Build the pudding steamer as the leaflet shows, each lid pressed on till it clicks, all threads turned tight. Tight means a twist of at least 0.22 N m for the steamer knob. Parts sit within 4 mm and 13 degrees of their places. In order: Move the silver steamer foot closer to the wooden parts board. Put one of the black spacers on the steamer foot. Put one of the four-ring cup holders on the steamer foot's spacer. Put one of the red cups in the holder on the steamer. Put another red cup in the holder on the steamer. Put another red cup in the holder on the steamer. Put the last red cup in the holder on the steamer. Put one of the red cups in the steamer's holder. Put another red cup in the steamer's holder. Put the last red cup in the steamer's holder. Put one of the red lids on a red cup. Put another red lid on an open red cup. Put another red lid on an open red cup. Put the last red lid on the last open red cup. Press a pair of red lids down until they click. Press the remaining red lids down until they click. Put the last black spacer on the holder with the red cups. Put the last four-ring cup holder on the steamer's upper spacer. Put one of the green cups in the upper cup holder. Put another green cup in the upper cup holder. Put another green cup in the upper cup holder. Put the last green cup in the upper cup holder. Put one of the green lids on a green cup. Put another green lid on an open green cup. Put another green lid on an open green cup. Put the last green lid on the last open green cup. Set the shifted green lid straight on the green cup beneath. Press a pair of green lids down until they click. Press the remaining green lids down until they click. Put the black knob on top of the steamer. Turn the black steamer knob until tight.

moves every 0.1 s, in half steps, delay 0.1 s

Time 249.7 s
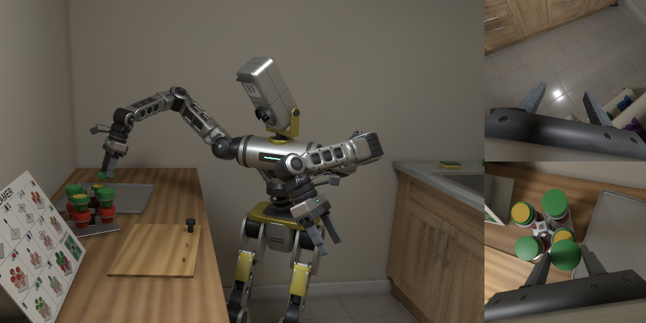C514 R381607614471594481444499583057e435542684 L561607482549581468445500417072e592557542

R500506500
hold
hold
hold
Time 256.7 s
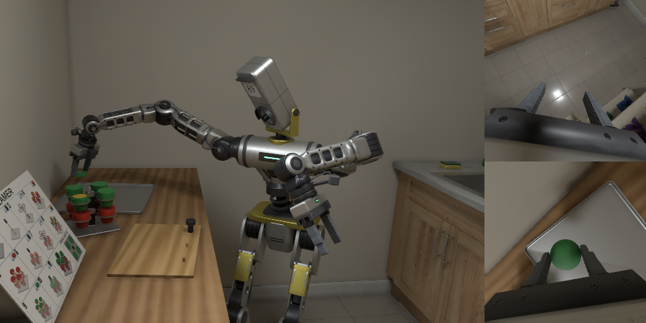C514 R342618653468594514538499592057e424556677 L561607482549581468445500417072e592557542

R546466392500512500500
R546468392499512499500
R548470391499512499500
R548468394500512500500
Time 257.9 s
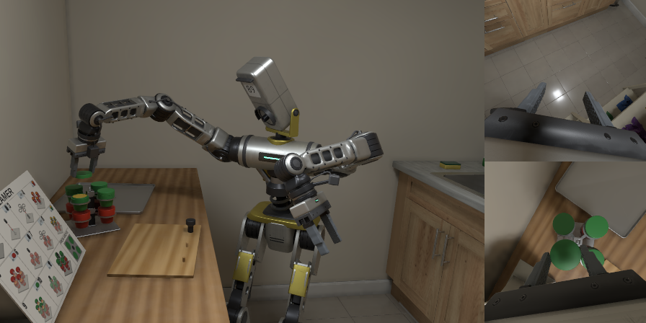C514 R372598584473594522563500578057e429545633 L561607482549581468445500417072e592557542

R520556453e496532466
R508552483e490524493
R501534499
R500516500
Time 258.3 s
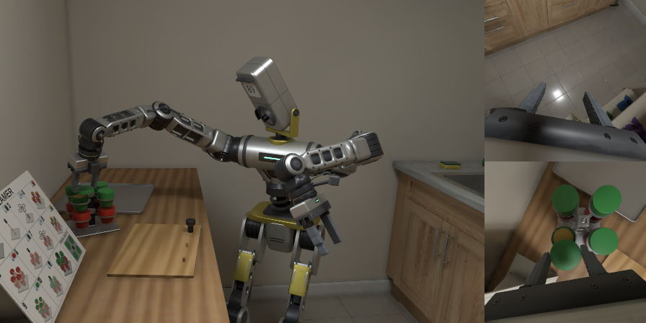C514 R376609576474594523565500576057e428552624 L560607482549581468445500417072e592557542

R500506500
hold
hold
hold
hold
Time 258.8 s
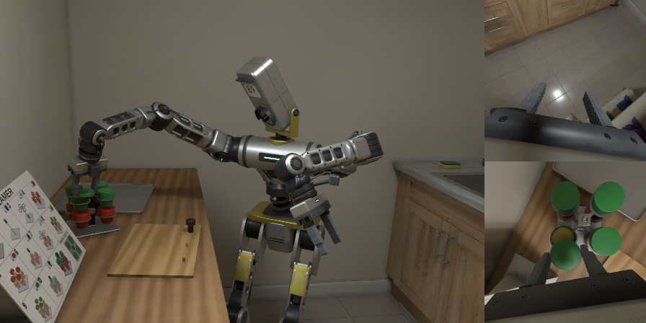C514 R376610576474594523565500576057e428553625 L561607482549581468445500417072e592557542

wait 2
R482504513
R467510526
R467516526
R479514516
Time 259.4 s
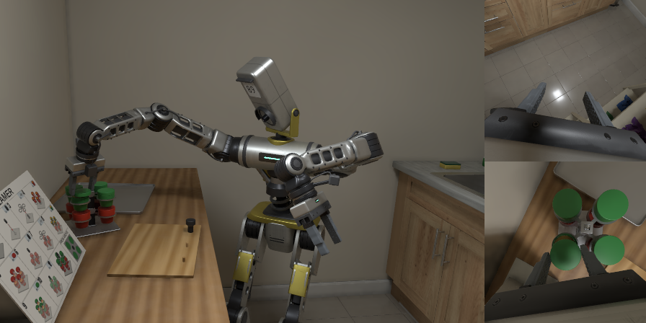C514 R371611580474594523565500576057e427554626 L560607482549581468445500417072e592557542

R492512506
R499508501
R500506500
hold
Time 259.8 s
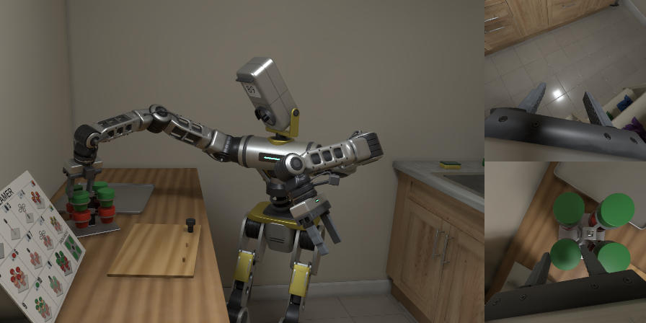C514 R370614581474594523565500576057e426555627 L561607482549581468445500417072e592557542

R500500500
R500498500500500500497
hold
R500500500500500500515
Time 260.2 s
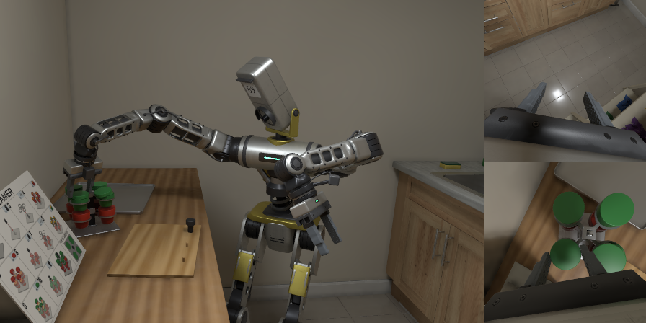C514 R370614581474594523565500576057e426555627 L561607482549581468445500417072e592557542

hold
hold
hold
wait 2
R500476500
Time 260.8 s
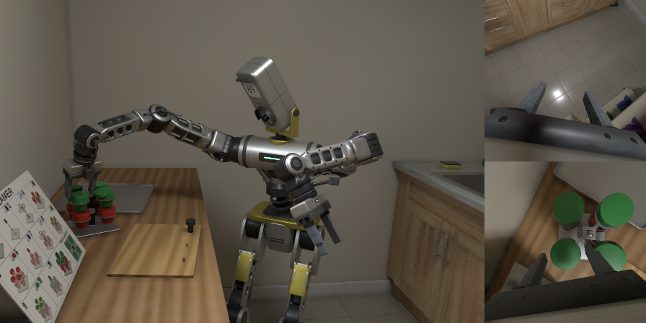C514 R370614581474594523565500576072e426555627 L561607482549581468445500417072e592557542

R503454500499494499500
R513448507500468494500
R525460515502438489500
R530478520502420483500
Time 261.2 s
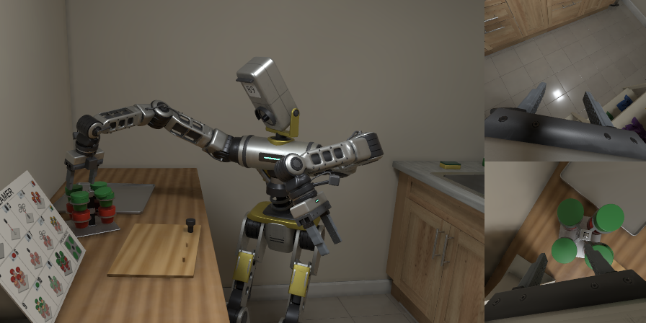C514 R372605582473595519552498585072e426552630 L561607482549581468445500417072e592557542

R535492522502414483500e481498584
R536498520502410483500e478512581
R539498520502410483500
R537498521502410483500
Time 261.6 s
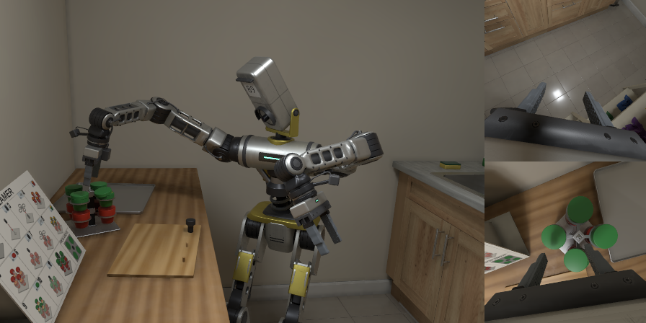C514 R379603586478597504490494599072e423550647 L560607482549581468445500417072e592557542

R536504520502416483500
R527520515501438487500
R516532509501466493500
R506528505501486496500
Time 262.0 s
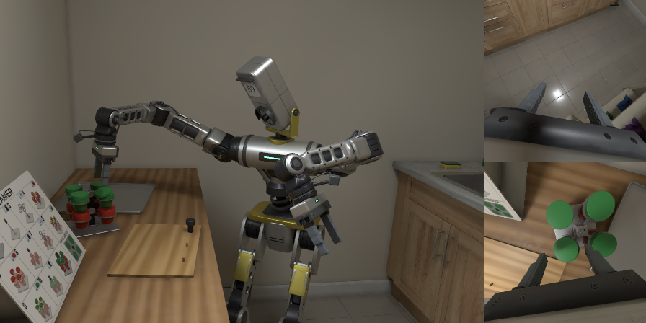C514 R386606590487599496441496581072e420555658 L561607482549581468445500417072e592557542

R501516501
R500508500
hold
hold
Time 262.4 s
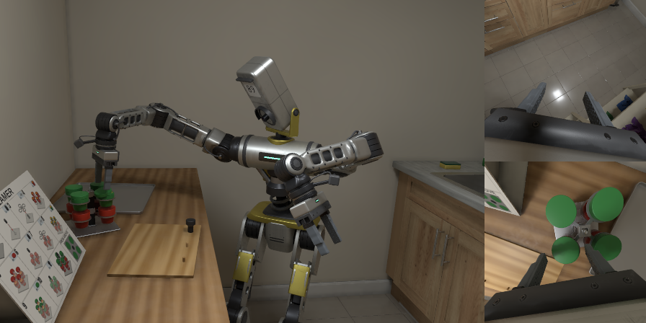C514 R386609590489599496438496579072e420557659 L561607482549581468445500417072e592557542

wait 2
R499514499
R497526500
R499528501
R500520500
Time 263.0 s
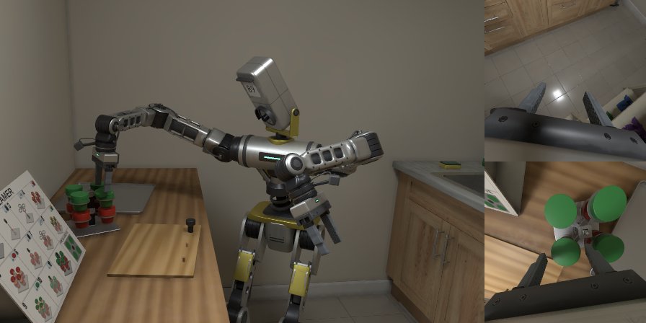C514 R386612590489599496439496579072e419557659 L561607482549581468445500417072e592557542

R500512500
hold
hold
hold
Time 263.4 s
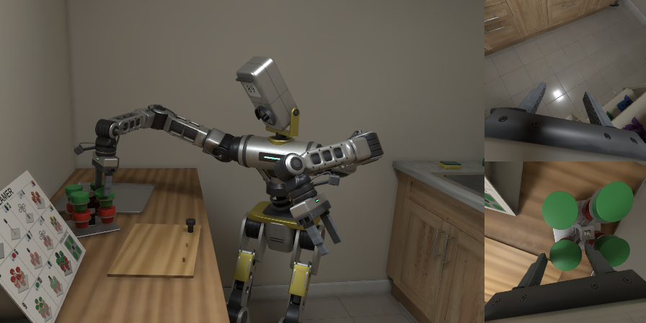C514 R386615590489599496438496579072e419558659 L561607482549581468445500417072e592557542

R500498500499500501483
hold
R500500500500500500500
hold
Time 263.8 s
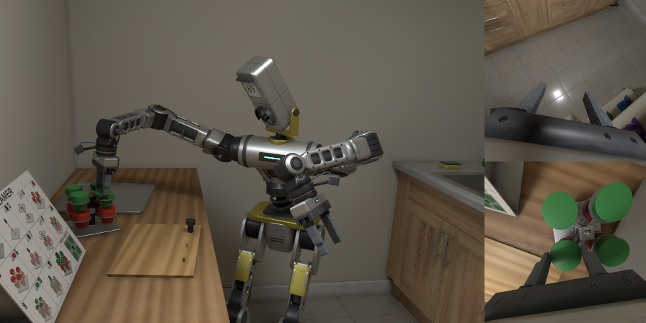C514 R386614590488599495439496579057e419558659 L561607482549581468445500417072e592557542

R500494500
R500486500
R503478503499500501500
R507478507496500504500
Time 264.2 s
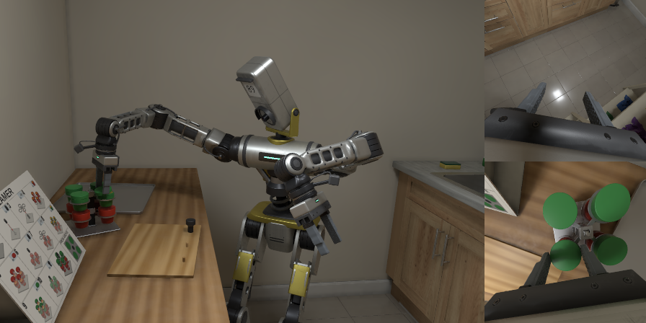C514 R386613590488599495438496579057e419558659 L561607482549581468445500417072e592557542

R516484515490500510500e496526545
R523494522483500515500
R528498526482500516500
R529500525482500516500
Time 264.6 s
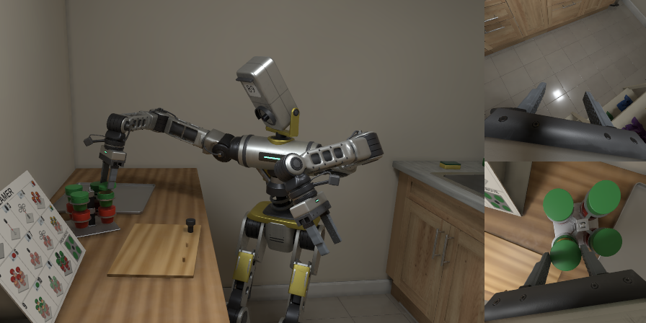C514 R390610594480597487439498579057e419563668 L561607482549581468445500417072e592557542

R522498515486500512500
R509500505495500506500
R501500501
hold
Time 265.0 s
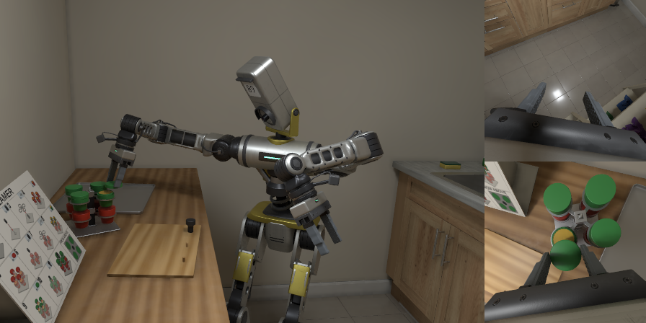C514 R393609596473594479439500579057e418577676 L561607482549581468445500417072e592557542

hold
hold
R483506486
R468510476
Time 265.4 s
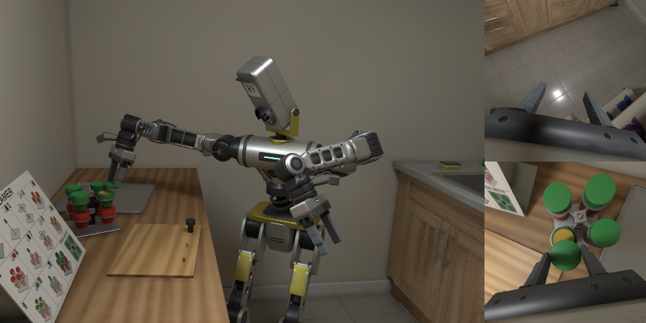C514 R393610596473594479439500579057e418577676 L561607482549581468445500417072e592557542

R471514478
R483514486
R491512495
R497506497
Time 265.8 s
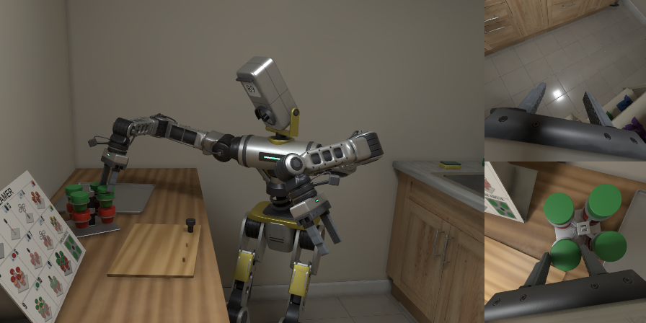C514 R388612592473594480439500579057e418570673 L561607482549581468445500417072e592557542

hold
R500502500
hold
hold
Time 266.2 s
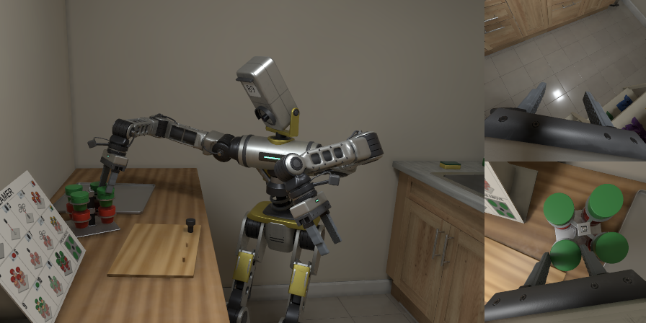C514 R387613592473594480439500579057e418570673 L561607482549581468445500417072e592557542

R501498499500500500515
hold
R500500500
hold
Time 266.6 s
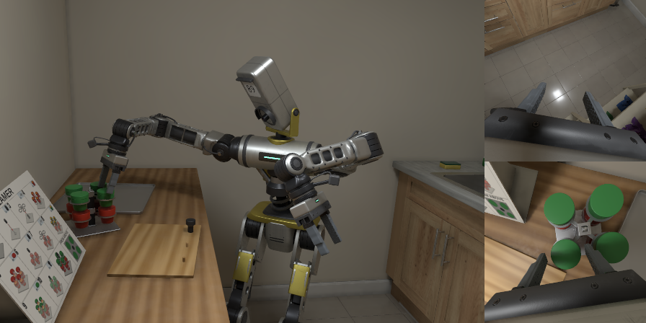C514 R388613592473594480439500579072e418570673 L561607482549581468445500417072e592557542

R500496500
R497470500499504499500
R493448502500514494500
R473452508505544483500
R455472510509574470500
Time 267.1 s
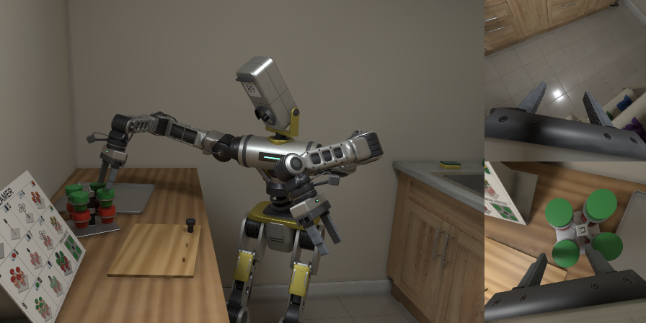C514 R387607592474595481442501582072e419566672 L561607482549581468445500417072e592557542

R447490510510592463500
R448502509507592463500
R461520507506570473500
R476534505504542484500
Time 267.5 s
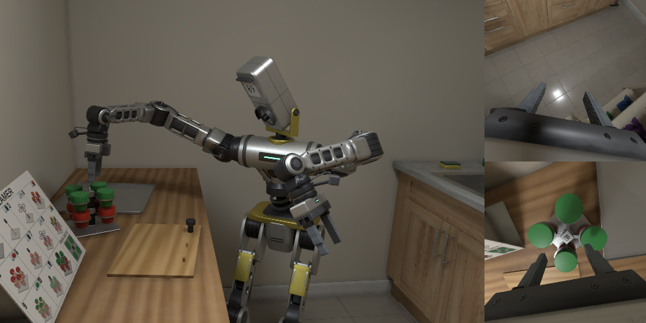C514 R377604594493600497500503600072e420554656 L561607482549581468445500417072e592557542

R489528503501520493500
R496512502
hold
hold
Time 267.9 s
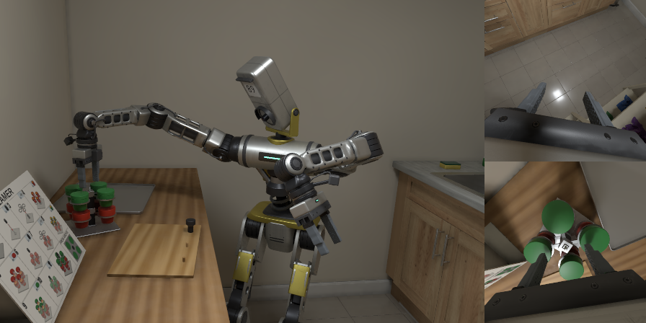C514 R374610595500600500520500598072e420556650 L561607482549581468445500417072e592557542

hold
R500500500500500500538
hold
hold
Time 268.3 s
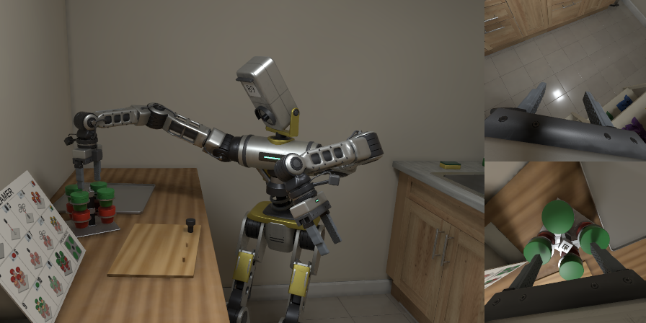C514 R374610595500600500520500598107e420556650 L561607482549581468445500417072e592557542

hold
R500502500
R499508501
R499516501e496510502
R499520501e494514503
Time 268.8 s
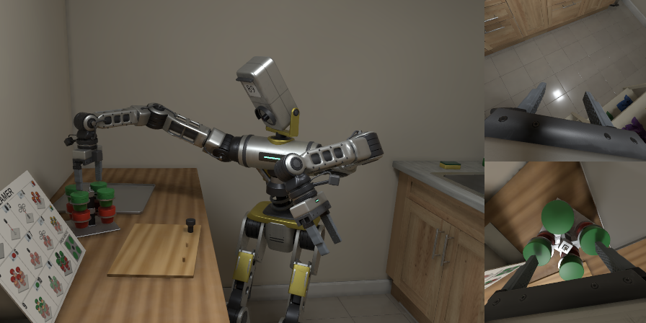C514 R373611595500600500520500598110e420556650 L561607482549581468445500417072e592557542

R500518500
R500512500
hold
hold
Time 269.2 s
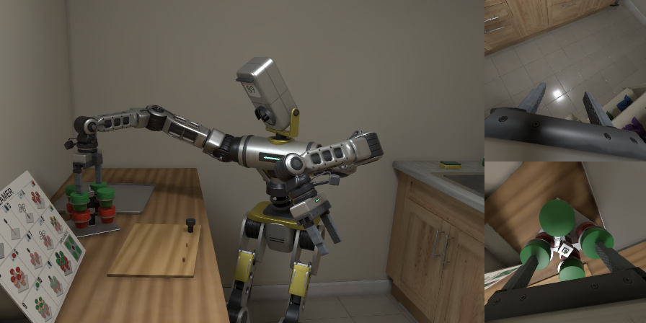C514 R373613595500600499520501598110e419558651 L561607482549581468445500417072e592557542

hold
R500514500
R500526500
R499536501
R499542501
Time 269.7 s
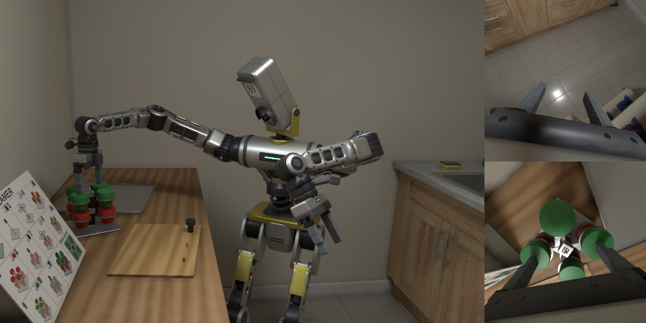C514 R373613595499600499520501598110e419558651 L561607482549581468445500417072e592557542

R499544501
hold
hold
R499530501
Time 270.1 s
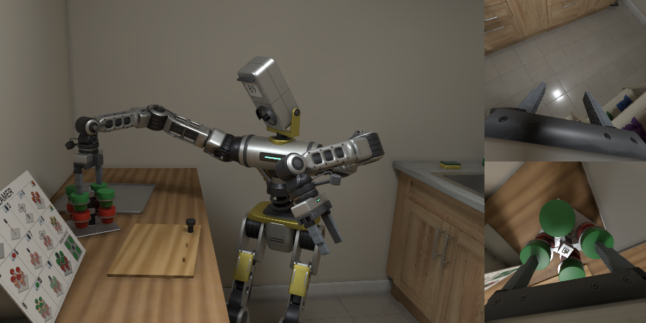C514 R374614595498600500520501598110e419558651 L561607482549581468445500417072e592557542

R499518501
R499506501
R499496501500498497500
R499486501499482499500
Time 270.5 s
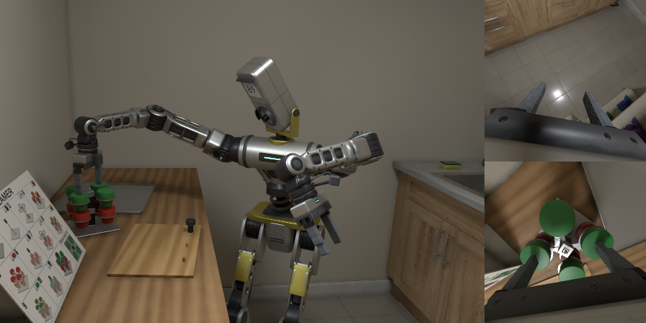C514 R373614595500600500520500598110e419558651 L561607482549581468445500416072e592557542

R500480500500460500500
R500486500500434500500
R501496499500414500500
R500500500499404499500
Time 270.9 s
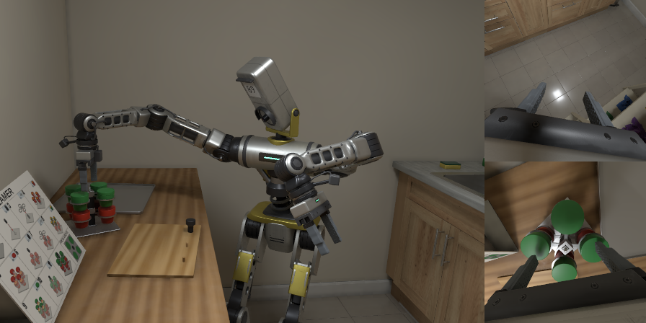C514 R373611595500600500484500599110e419557650 L561607482549581468445500417072e592557542

R500500500499402499500e494512503
R500500500500402500500
R500500500500404500500
R500502500500408500500
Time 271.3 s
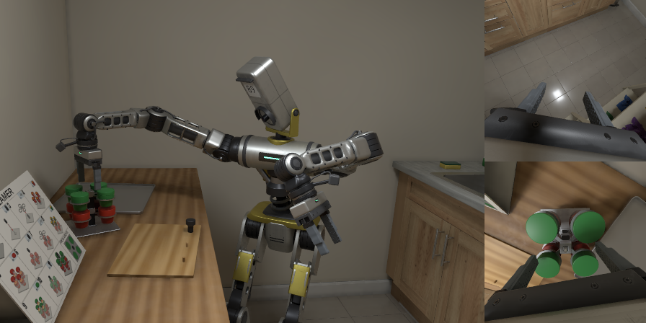C514 R373610595500600500423500564110e419559651 L560607482549581468445500417072e592557542

R500506500500418500500
R500516500500448500500
R500522500499478499500
R500516500
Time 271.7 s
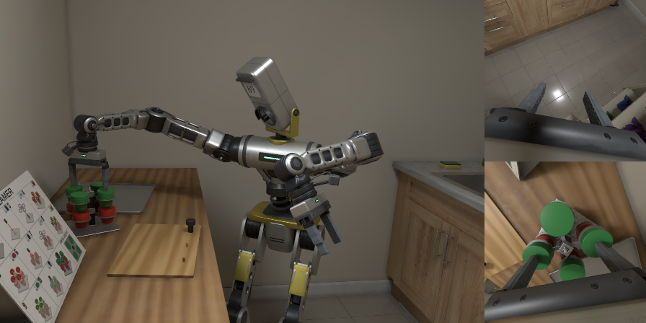C514 R373613595500600500402500521110e418560651 L561607482549581468445500417072e592557542

R500506500500500500500
hold
hold
R500516500
R500526500
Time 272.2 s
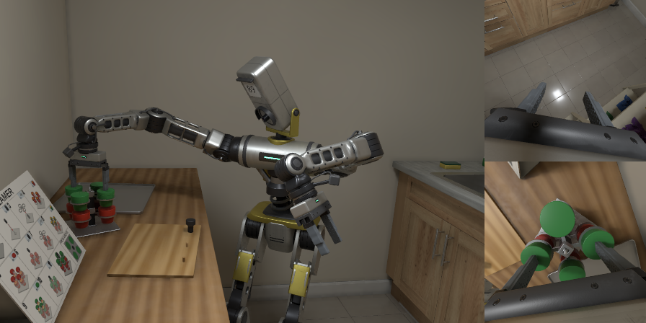C514 R373613595500600500402500520110e418560652 L561607482549581468445500417072e592557542

R499536501
R499544501
R497544503
hold
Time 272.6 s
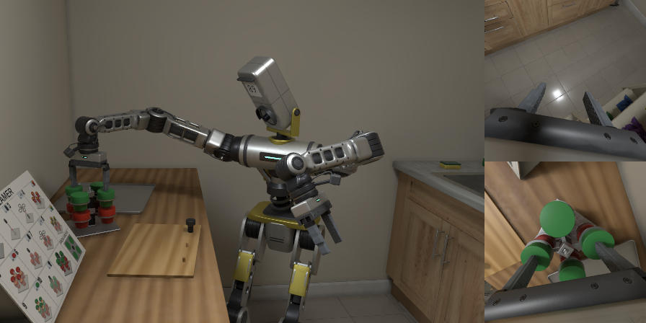C514 R374614595498600499402499520110e418561652 L561607482549581468445500417072e592557542

hold
R499532501
R499518501
R497506500
R499492501e499504501
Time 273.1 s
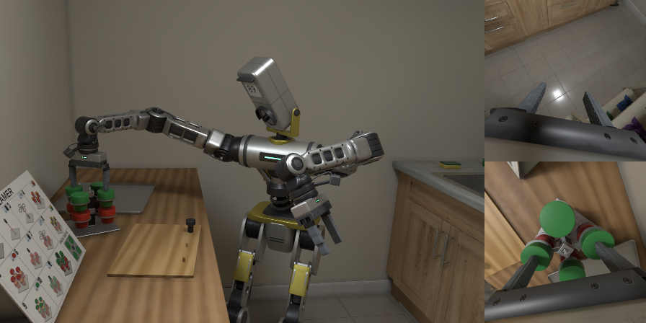C514 R374614595499600500402499520110e418560651 L561607482549581468445500417072e592557542

R503468500
R513444498
R547438494500498500500
R586454493500494500500
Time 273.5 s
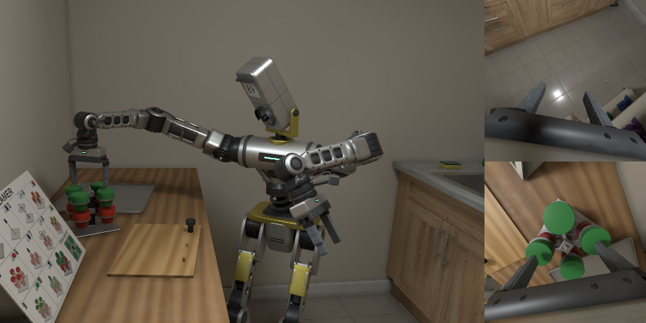C514 R374607595500600500402500520110e419559651 L560607482549581468445500417072e592557542

R610486494500494500500
R620514492500494500500
R624530491501494499500e495518531
R626532489501492499500
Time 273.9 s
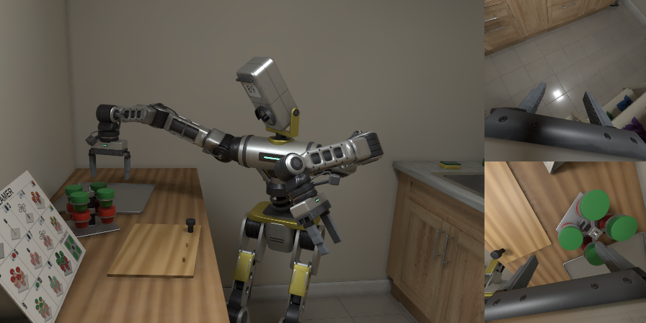C514 R395603593499600500401499516110e420557661 L561607482549581468445500416072e592557542

R626532489500492497500
R627532490500494497500
R627532490500494497500
R626532489500494500500e506478473
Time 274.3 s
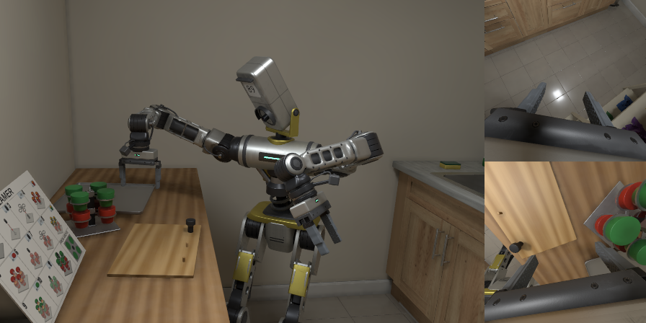C514 R422610591499600500401499510110e419558663 L561607482549581468445500416072e592557542

R626532489500494500500
R626536489500492497500
R617546489500492497500
R602558491
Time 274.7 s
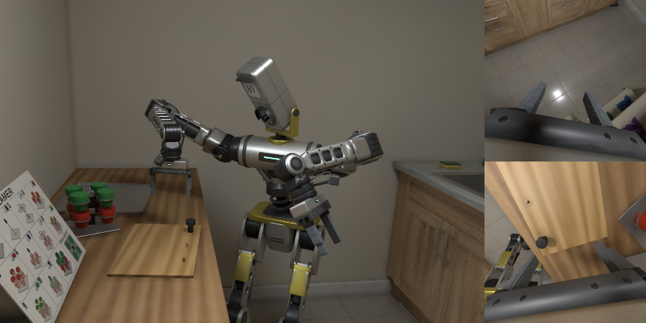C514 R448616588499600500400499505110e422551654 L561607482549581468445500417072e592557542

R565562495500498497500
R530558498e499510463
R507538498
R501518499
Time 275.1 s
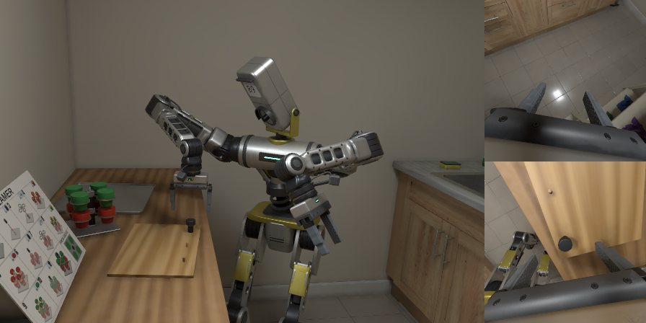C514 R463628587500600500400500502110e425548643 L561607482549581468445500417072e592557542

R501506499
R500504500
hold
hold
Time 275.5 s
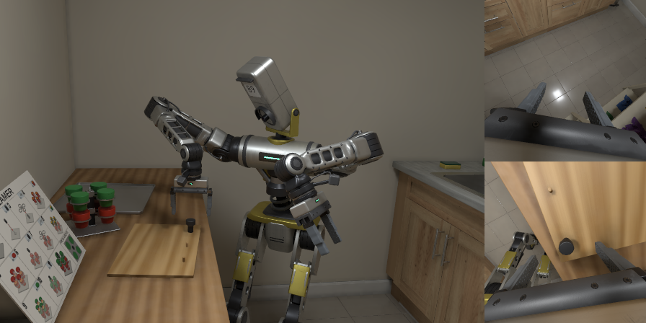C514 R463631587500600500400500502110e424549642 L561607482549581468445500417072e592557542

hold
R499520501500500500460
R496538504500500500460
R497544506500500500460
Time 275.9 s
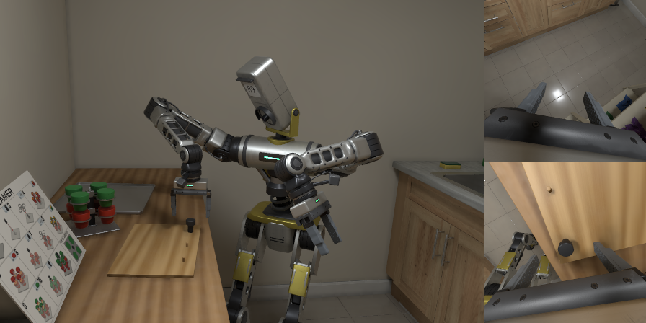C514 R462633587500600500400500502089e424549641 L561607482549581468445500417072e592557542

R500538503500500500481
R500522500
hold
hold
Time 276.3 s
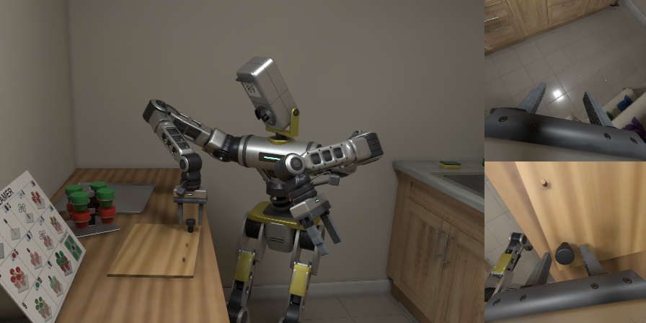C514 R462640588500600500400500502055e424551639 L561607482549581468445500417072e592557542

R500500500
R500500500500500500460
R500500500500500500460
R500500500500500500468
hold
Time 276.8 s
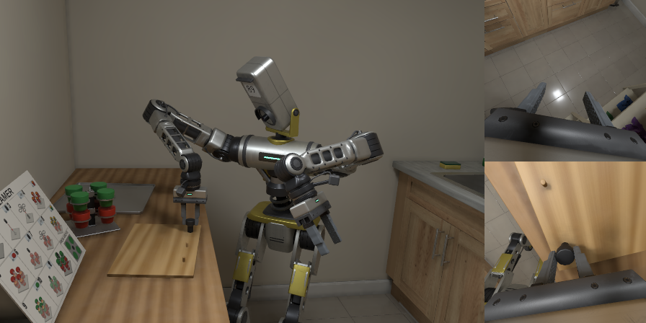C514 R462640588500600500400500502032e423551639 L561607482549581468445500417072e592557542

R500496500
R500476500
R496450499500496500500
R477426501500486500500
R452414504500476500500e489506564
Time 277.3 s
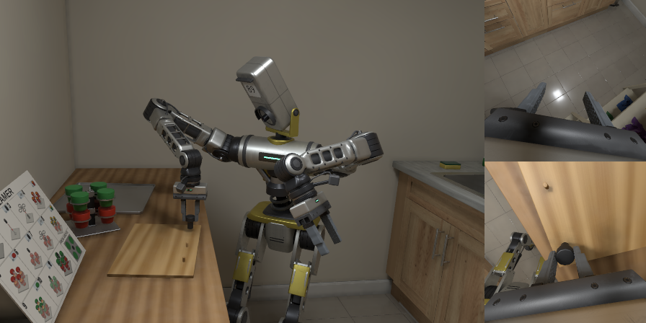C514 R461633588500600500400500500032e424549644 L561607482549581468445500417072e592557542

R422424507500462500500e481528570
R401444506500450500500
R390456506500444500500
R387460509501442501500
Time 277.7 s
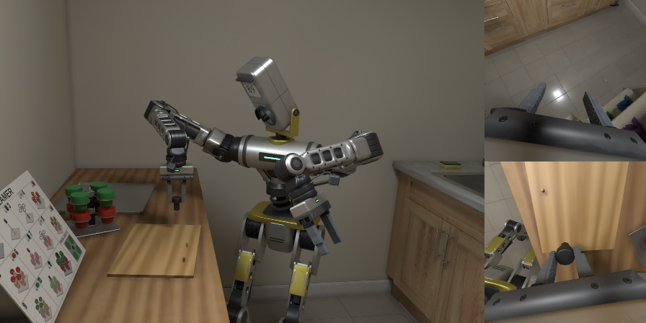C514 R447619589500600499403500475032e420554655 L561607482549581468445500417072e592557542

R387460509501442501500
R386460508501442501500
R384460506499442501500
R386460508499442501500
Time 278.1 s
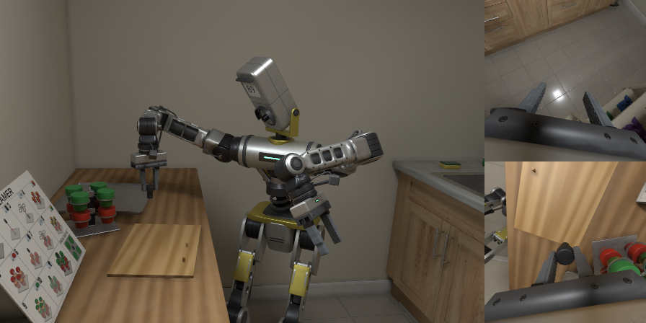C514 R423610591501600500422501438032e419560662 L561607482549581468445500417072e592557542

R386460508500442503500e498500487
R384460506500442503500
R386460505501442501500
R387462506500442503500
